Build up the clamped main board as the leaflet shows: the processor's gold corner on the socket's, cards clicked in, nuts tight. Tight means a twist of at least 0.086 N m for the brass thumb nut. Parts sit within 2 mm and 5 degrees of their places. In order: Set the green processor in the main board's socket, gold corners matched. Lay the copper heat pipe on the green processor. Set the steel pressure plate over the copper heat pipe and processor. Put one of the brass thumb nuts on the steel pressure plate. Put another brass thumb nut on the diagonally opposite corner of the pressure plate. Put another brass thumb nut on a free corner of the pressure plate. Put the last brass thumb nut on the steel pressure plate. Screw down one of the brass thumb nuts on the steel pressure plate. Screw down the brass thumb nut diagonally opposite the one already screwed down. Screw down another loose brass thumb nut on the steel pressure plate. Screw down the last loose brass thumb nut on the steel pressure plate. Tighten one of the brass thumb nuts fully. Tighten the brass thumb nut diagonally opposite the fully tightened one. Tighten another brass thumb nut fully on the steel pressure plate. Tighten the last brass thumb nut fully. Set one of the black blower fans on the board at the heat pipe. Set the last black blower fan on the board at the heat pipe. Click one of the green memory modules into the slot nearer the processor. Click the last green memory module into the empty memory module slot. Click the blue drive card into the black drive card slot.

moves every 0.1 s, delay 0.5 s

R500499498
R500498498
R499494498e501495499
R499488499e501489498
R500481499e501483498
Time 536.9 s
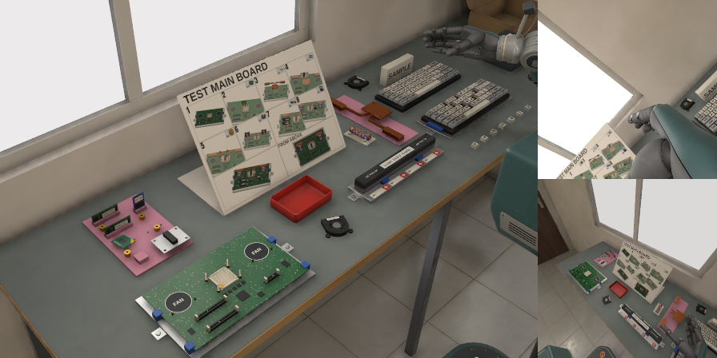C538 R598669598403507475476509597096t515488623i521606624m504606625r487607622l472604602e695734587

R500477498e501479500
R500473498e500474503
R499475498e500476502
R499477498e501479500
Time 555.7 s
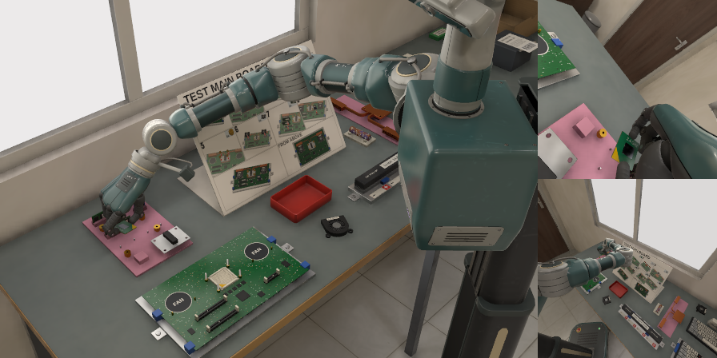C538 R417733503479598502442490419020t517522607i517570608m506545567r490541559l478540553e512664553

R533496484495522503500t500504498i501495498m500500497r499501498e527530503
R537496482493529500500t500505498i501494498l500501499e524532498
R537496481493533497500r500501498e515532492
R534498482494535494500l500500499e503530486
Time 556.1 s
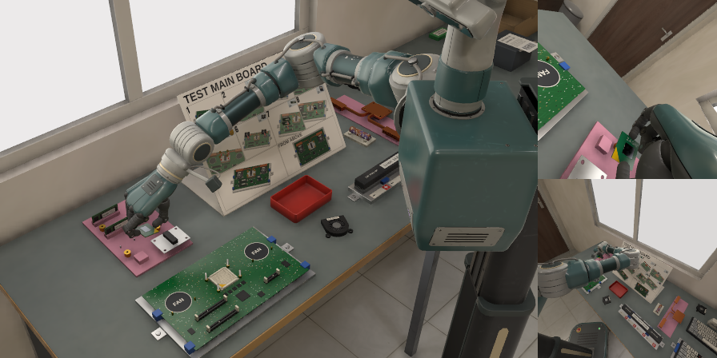C538 R431729497476597503429485431020t516522607i517570608m506545567r490541559l478540553e520661561

R531500483495535492500m500501499e492529478
R529501484497536490500
R528502485499536489500
R527503485501535489500
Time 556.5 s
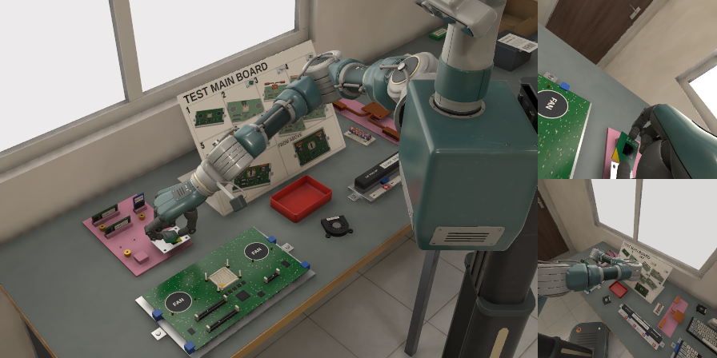C538 R445728490475597502410478461019t516522607i517569607m506545564r490543557l478542552e531673563

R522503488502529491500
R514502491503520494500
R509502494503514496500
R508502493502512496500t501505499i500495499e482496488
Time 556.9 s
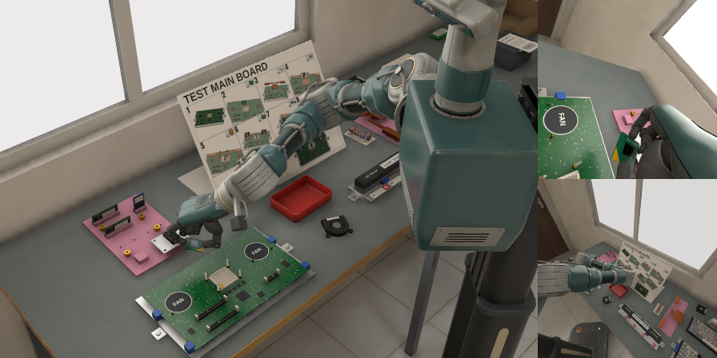C538 R459728483489599505401488512020t516522607i517569607m506545563r490543556l478542551e530685554

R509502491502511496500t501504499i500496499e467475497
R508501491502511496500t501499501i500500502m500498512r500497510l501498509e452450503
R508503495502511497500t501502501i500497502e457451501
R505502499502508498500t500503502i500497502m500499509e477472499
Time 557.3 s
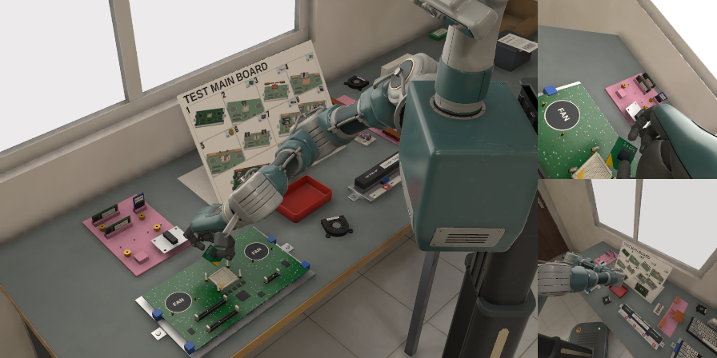C538 R467729479501600508412497547015t516526606i518565606m506545563r490543556l478542551e524696540

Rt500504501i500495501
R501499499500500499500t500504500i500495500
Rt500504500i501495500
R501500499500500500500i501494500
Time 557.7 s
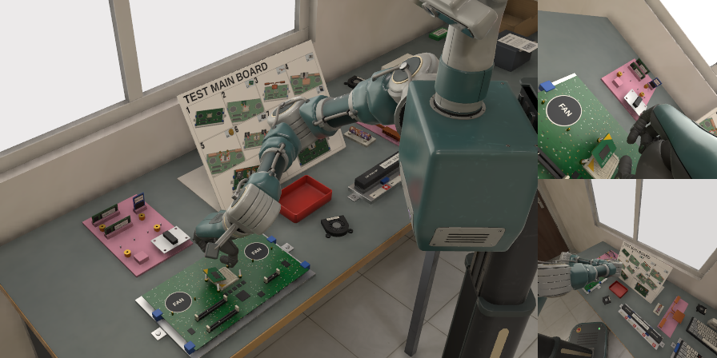C538 R470729477507599510421499561009t517528605i518562607m506543569r490541561l478540556e512687537

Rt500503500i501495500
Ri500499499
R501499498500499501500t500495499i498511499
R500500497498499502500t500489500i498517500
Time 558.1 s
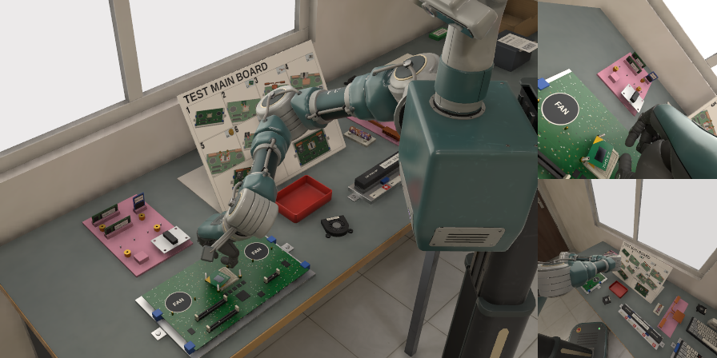C538 R471730477509599511423500564002t517533607i518557608m506543574r490540566l479539560e506680537

R500501495497497503500t499484501i497520500
R500502493495496504500t498486502i498515500
R500503492494495505500t498490501
R499504493495496505500t499495499
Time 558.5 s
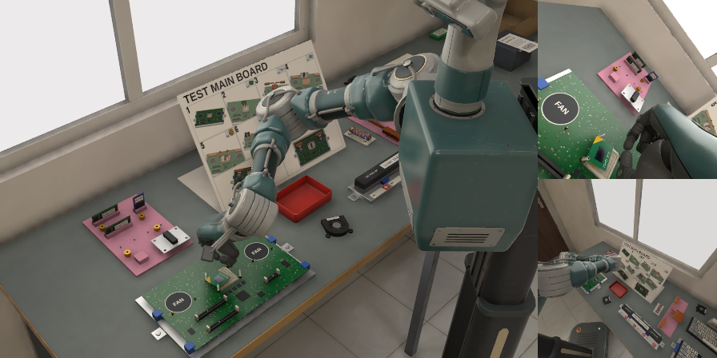C538 R471730477509599511423500564000t517536607i519553608m506543574r490540566l479539560e506680537

R500507494496497503500
R500510495497498502500
R501513497
R501515499
